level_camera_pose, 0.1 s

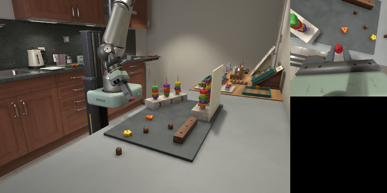R -70 226 767, 46 85 -27, -25 -17 -95, 26. Base. Camera 314, 0 28 96, 100 2 0
R483556442546585473475483405026 B500500500

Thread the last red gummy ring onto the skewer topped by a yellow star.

R488551447541588476476485404024
